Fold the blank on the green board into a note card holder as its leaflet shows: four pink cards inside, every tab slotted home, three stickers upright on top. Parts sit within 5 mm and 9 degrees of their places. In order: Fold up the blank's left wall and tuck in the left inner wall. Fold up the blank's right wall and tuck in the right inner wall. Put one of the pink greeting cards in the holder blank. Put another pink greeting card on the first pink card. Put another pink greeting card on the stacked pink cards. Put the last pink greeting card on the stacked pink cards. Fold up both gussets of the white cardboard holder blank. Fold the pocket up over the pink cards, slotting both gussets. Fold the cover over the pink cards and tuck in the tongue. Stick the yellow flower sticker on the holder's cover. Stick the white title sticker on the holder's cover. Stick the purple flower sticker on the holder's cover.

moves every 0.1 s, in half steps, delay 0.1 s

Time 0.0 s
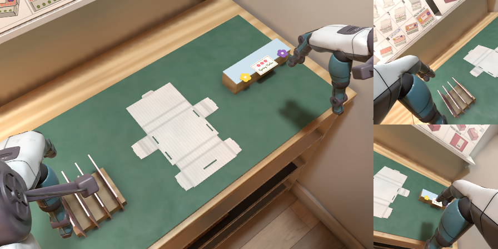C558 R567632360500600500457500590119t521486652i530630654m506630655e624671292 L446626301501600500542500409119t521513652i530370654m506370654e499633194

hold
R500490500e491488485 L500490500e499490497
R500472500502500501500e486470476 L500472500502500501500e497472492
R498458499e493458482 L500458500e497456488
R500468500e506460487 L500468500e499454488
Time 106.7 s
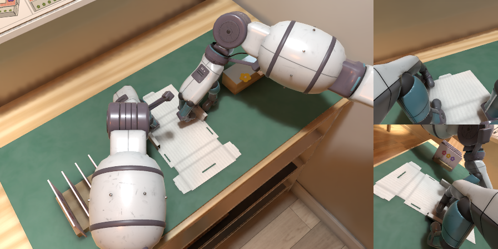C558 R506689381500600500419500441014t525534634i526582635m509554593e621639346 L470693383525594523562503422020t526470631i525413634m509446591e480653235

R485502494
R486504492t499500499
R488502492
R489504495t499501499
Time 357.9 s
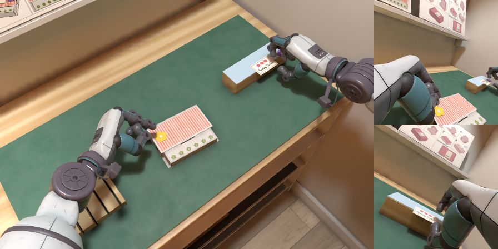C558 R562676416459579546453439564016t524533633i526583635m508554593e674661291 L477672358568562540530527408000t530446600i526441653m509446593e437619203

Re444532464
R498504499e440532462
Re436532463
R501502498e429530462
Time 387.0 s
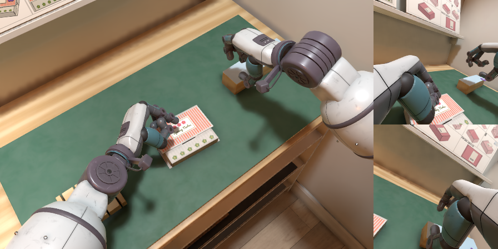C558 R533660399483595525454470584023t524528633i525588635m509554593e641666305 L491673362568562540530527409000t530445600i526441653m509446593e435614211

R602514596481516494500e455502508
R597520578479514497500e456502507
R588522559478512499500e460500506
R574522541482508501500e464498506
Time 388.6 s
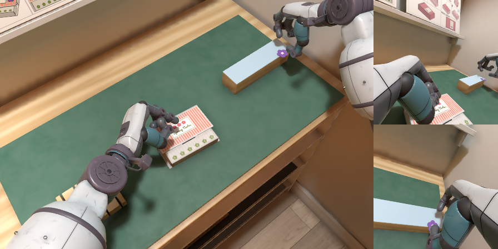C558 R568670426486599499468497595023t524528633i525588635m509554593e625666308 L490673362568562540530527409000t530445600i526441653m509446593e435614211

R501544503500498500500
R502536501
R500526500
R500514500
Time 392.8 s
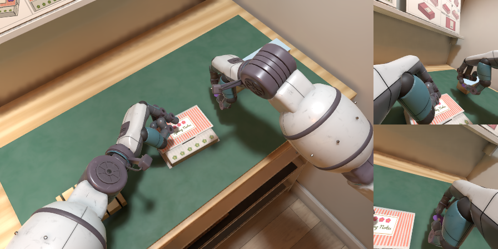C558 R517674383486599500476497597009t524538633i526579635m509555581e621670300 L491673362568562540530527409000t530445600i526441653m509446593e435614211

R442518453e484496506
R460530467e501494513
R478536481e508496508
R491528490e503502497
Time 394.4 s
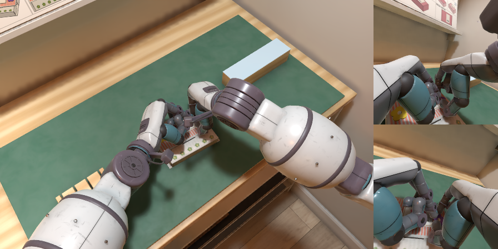C558 R504684372486599500475497597009t524538633i526579635m509555581e619669302 L501679368568562540530527408000t530445600i526441653m509446593e438617219

L508518506
L504518502
L503518499
R500500500 L501514498
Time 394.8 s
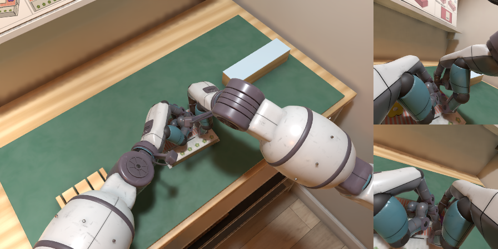C558 R504685372486599500475497597009t524538632i526579635m509555581e620669302 L502682369568561541530527409000t530445600i526440654m509446593e441621220

Rt501502500
Ri501496498
hold
Rt500500501i500497499m500500502 Li500501500
Rm500499503
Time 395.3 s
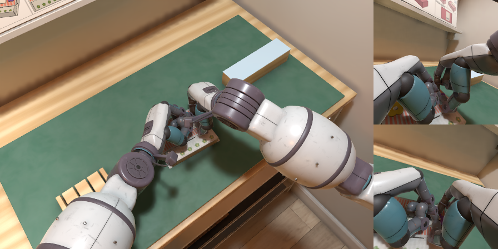C558 R505685372486599499475497597009t524538633i526579636m509555581e619669302 L502682369568561541530528409000t530445600i526440654m509446593e442622220

Li499501500
R499498502m500500502
hold
Li500502499
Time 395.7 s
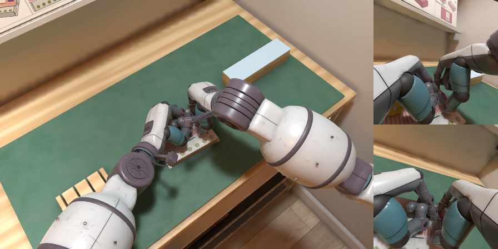C558 R505684372486599500475497597008t524538633i526579636m509554584e619669302 L502682369568561541530528409000t530446600i526440654m509446593e442623220

Li500503499
hold
Ri500499499
Ri500501500 Li500501499
Rt500499500
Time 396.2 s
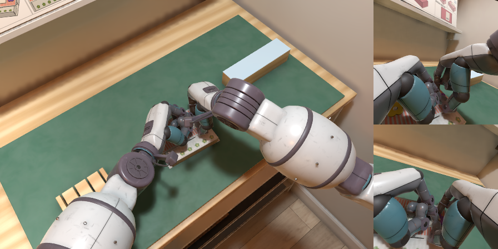C558 R505684372486599500475497597009t524538633i526579636m509555584e619669302 L502682369568561541530528409000t530445600i526441654m509446593e442623220

Ri500501500
Rt500498500i500502500
Rt500498500 Li499497501
R499500502t500495500i499505500 Li500503499
Rt500496500i499504499 Li499497501
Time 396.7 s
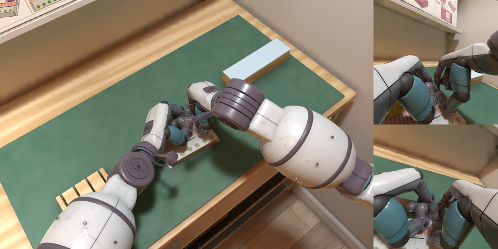C558 R505684372486599500475497597011t524537633i526581636m509555584e619669302 L502682369568561541530528409000t530445600i526440653m509446593e442623220

Rm500500503 Li500504499
Ri500500499m500499505 Li499499500
Rt500497500i500502500m500499506 Li500500499
Rt500495500i499504500m500500505 Li500503498
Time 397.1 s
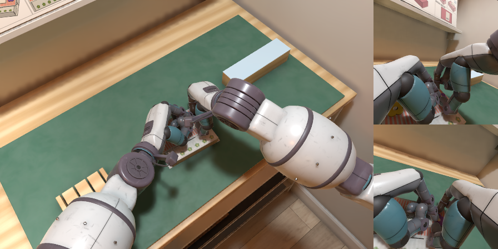C558 R505684372485599500475497597016t524533633i525585635m509555587e619669302 L502682369568561541530528409000t530445600i526440654m509446593e442623220

Li501506498
Ri500502500m500500502 Li501508497
Li501509497
Li501506498
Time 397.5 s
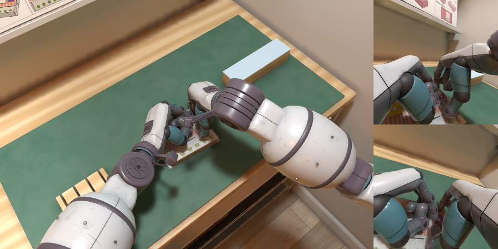C558 R505684372485599500475497597022t524529633i525588635m509554592e619669302 L502682370568561541530528409000t530445600i526440653m509446593e442623220

R499500502t500497500i500502500 Li501507497
R499498502 Li501509496
R499494502 Li502510496
R500486500 L502512496
R504474502 Li502510496
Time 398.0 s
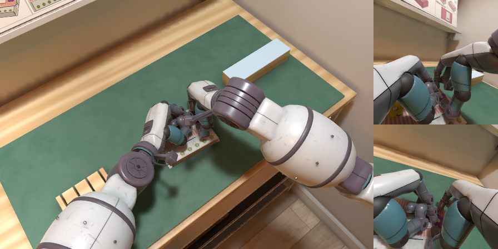C558 R504683372485599500475497597026t524526633i525590636m509554592e619669302 L502682370568561541530528409000t530445600i527444652m509446593e442623220

R509462504500496500500 Li502511495
R520454509500490500500t500498500i499502499 Li501511495
R536454512498480499500e543484537 Li500508496
R550456516498470499500t500497502i499503501e566478544
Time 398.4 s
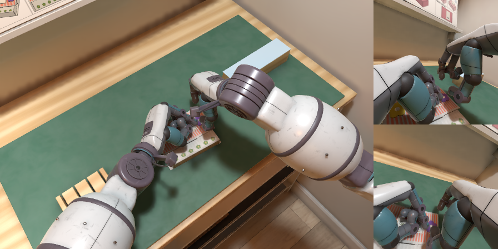C558 R508675373486599499470496595027t524525633i525591635m509554592e620668305 L502683369568561541530527409000t530446600i530450650m509446593e442623220

R560458518500464500500t500498503i499502503e580474546 Li499508496
R549468513499470502500 Li497504498
R524484504497484501500t500499501 Li499505497
Li500504498
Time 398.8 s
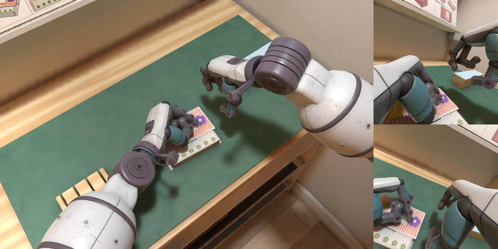C558 R518667376486599497450495586031t524523636i524594638m509554592e635663313 L503682370568561541530528409000t530447600i527450650m509446593e442622220

Li500503498
Li499501499
Li498499500
R502502501 Li498498501
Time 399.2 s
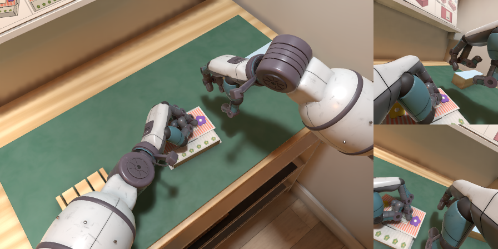C558 R518667376486599496449496586031t524522636i524594638m509554592e636663314 L502683369568561541530527409000t530446600i528450649m509446593e442622220

R502504501
hold
hold
R499502502
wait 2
L500502500
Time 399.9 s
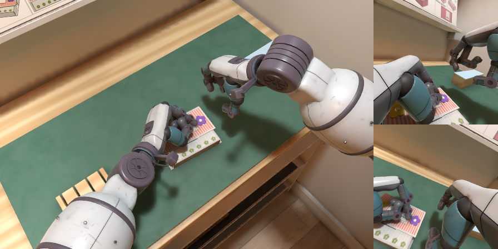C558 R519667376486599496449497586031t524522636i524594638m509554592e636663314 L502683369568561541530527409000t530446600i528450650m509446593e442622220

L500498500i498498501
L499492502
L502486501i498498500
L516490498i498496501
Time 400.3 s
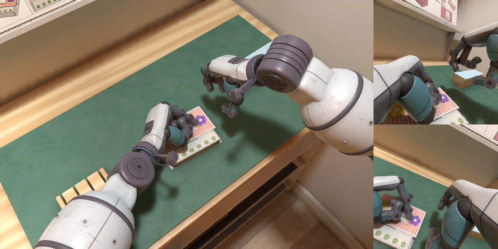C558 R518667376486599496449497586031t524522636i524594638m509554592e636663314 L502682369568562540530527409000t530446600i527447651m509446593e440620221

L529500498i499495502
L522510499
L509514500
L500514500i500499501
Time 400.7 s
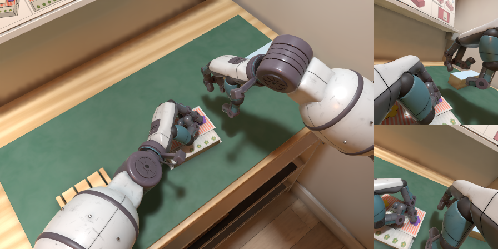C558 R518667376486599496449497586031t524522636i524594638m509554592e636663314 L506682369567562541530527409000t530445600i526442653m509446593e439617223

L500512500
L500514500
L499510502
L501502503i499498501
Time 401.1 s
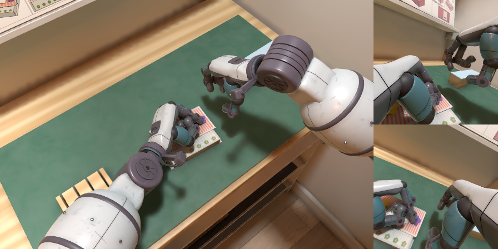C558 R518667375486599496449496586031t524522636i524594638m509554592e636663314 L506682369568561541530528409000t530446600i526442653m509446593e440619222

L497492501
L480482491
L460476478
L441486465
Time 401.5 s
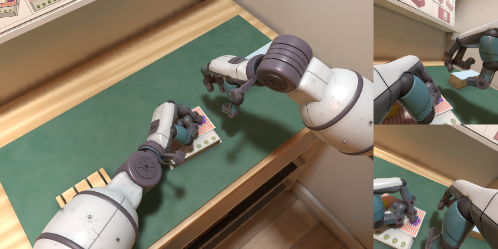C558 R518667376486599496449497586031t524522636i524594638m509554592e636663314 L505681369568562540530527409000t530445600i526440654m509446593e438616222

L437498459i500501500
L447512466e513538442
L461518479e517534462
L483520490e518532479
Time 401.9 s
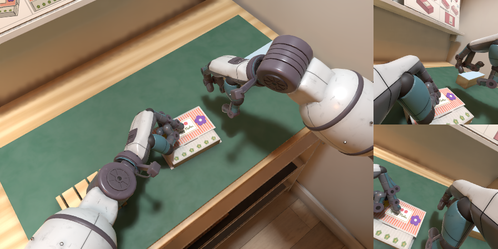C558 R518667376486599496449497586031t524522636i524594638m509554592e636663314 L493679361567562540530527409000t530445600i526440654m509446593e438620210

L497520497e515526491
L502516501e512518499
L499512502e509512500
Le507508499
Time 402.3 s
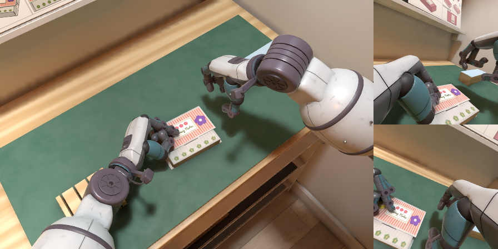C558 R518667376486599496449497586031t524522636i524594638m509554592e636663314 L490683360568561541530527409000t530446600i526441654m509446593e441626207

hold
L500502500
L496490498
L484480493
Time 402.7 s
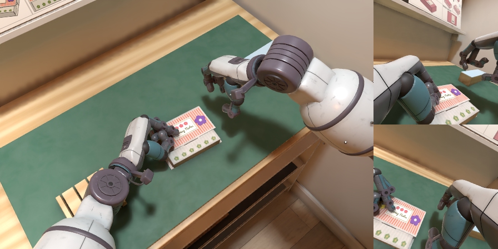C558 R519667376486599496449497586031t524522636i524594638m509554592e636663314 L490683360568561541530527409000t530446600i526440654m509446593e442626206

L470478484
L464494477
L466512478
L479518488
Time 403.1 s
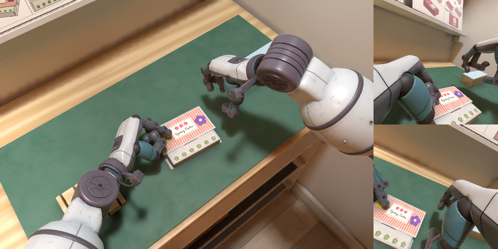C558 R518667376486599496449497586031t524522636i524594638m509554592e636663314 L485680357567562541530527409000t530446600i526440654m509446593e440624203

L493518497
L500514500
L502512501
hold
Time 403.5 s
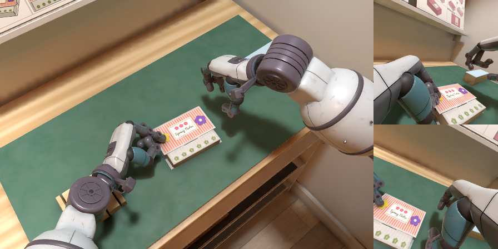C558 R518667376486599496449496586031t524522636i524594638m509554592e636663314 L482682355568561541530527409000t530446600i526441654m509446593e442627200

Li500499500
L502504501
L501492498
L492474492i499498501
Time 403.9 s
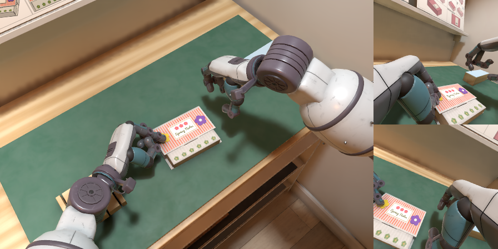C558 R518667376486599496449497586031t524522636i524594638m509554592e636663314 L482682355568561541530527409000t530446600i526441653m509446593e442628200

L482456486
L475452473i500499500e469454475
L472456465
L465456460
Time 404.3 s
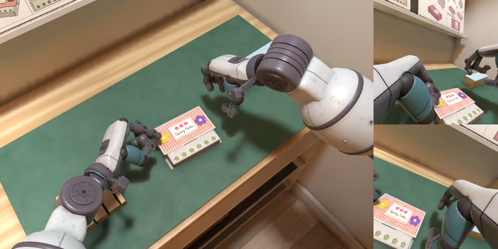C558 R518667376486599496449497586031t524522636i524594638m509554592e636663314 L480676353567562541530527409000t530446600i526440654m509446593e437621197

L463458455
L462458453
L464462453
L478478471
